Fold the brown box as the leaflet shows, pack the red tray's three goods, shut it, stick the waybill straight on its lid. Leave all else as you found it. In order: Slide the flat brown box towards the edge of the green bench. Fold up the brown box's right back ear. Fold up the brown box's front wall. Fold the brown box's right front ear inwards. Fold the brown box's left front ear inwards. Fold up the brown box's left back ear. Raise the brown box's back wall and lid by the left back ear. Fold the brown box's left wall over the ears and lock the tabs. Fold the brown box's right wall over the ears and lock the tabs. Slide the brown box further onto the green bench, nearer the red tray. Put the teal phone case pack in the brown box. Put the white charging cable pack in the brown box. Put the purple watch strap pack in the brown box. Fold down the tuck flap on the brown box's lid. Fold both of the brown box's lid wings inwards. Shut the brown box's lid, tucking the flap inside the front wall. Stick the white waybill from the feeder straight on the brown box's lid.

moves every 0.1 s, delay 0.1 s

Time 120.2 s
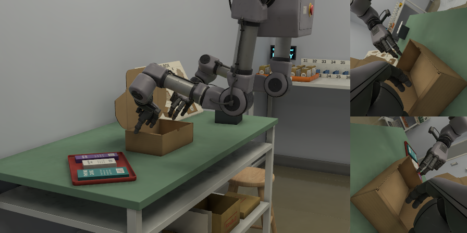C512 R502598763456588517453493412072t515503624i524591626m505590625r489540566l473538560e598561733 L471599706464588530452510413073t515497625i524409625m505409625r489460566l473462559e550561648

R500479500e501478500 L500479500e500478500
R500478500e501478500 L500478500e500478500
R500479500e500479500 L500479500e500479500
R500482500e501479501 L500482500e500479499
R500489500e502482501 L500489500e501482499
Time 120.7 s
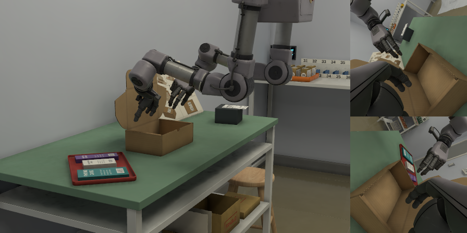C512 R502587763456588517453493412072t515503624i524591626m505590625r489540566l473538560e598550733 L471588706464588530452510413073t515497625i524409625m505409625r489460566l473462559e550550648

hold
hold
hold
hold
R500499500
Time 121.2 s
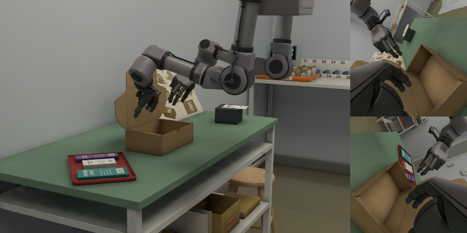C512 R502585763456588517453493412072t515503624i524591626m505590625r489540566l473538560e599548734 L471586706464588530452510413073t515497625i524409625m505409625r489460566l473462559e550548648

R504494501498501500500 L497500493500498499500t500502500i500498500m500498500
R513480504492504498500 L489502476498493495500
R521469507487507496500t500499500m500501500 L482505459497488492500t500502500i500498500m500498500
R524464509485509496500 L479506453497485491500t500502500m500498500
R525463509484509496500 L480506452497485491500t500503500i500498500m500497500
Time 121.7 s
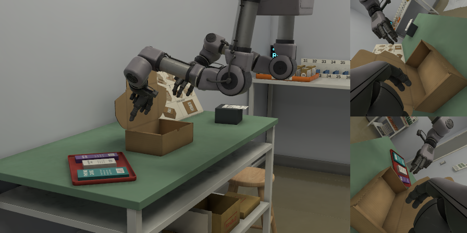C512 R510575765461592507445483418073t515503624i524591626m505591625r489540566l473538560e607548743 L465588692469592522466511407077t515499625i525407625m505407625r489460566l473462559e545547634

R525463509484509496500 L480506452497485491500i500498500
R525463509484509496500i500501500 L479506452497485491500i500497500m500498500
R525464508484508496500 L478506452496485491500t500502500m500498500
R525464509484508496500 L479506452496486491500t500502500i500497500m500498500
R524465509485508496500 L480506455497486491500t500502500m500498500
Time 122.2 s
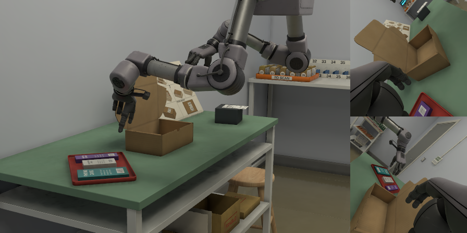C512 R523556769468594487432468434074t515502624i525591626m505591625r489540566l473538560e628539773 L456591667481598510493509401085t514503624i525404625m505403625r489460566l473462559e537541612

R521470507486507496500 L479506454497486491500t501502500i500498500m500498500
R513481504491504498500 L478507453496485491500t501502500i500498500m500497500
R504493501496502500500 L478506452496486491500
L478506450496486491500t500502500i500498500m500497500
L481505456497487492500
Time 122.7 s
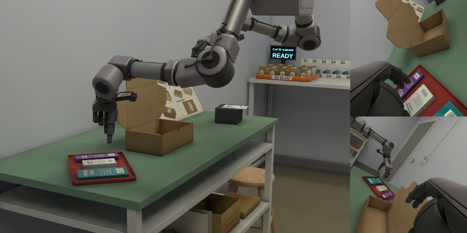C512 R529548770470593477427462444074t515502624i525591626m505591625r489540566l473538560e640522793 L446594642496600502520503402091t515506624i525400625m505400625r489460566l473462559e528532600

L489503475498492495500m500499500
hold
hold
hold
L499515506500501501500m500501500
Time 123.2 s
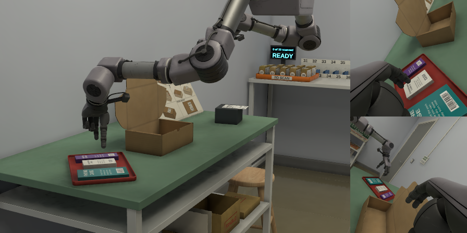C512 R529548770470593477427462444074t515502624i525591626m505591625r489540566l473538560e640522793 L444595635500600500527500404093t515507624i525399625m505399625r489460566l473462559e525530599

L498530511500502501500
L499538513500502500500
L499535508500502500500
L499532502
L499527501
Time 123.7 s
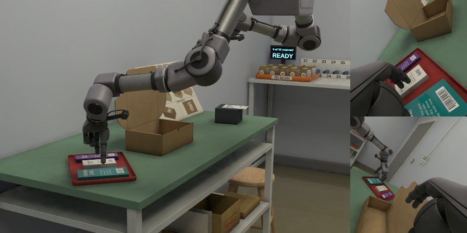C512 R529548770470593477427462444074t515502624i525591626m505591625r489540566l473538560e640522793 L443612639500600501524501403093t515507624i525399625m505400625r489460566l473462559e521534612

L500516500
L500506500
hold
hold
hold
hold
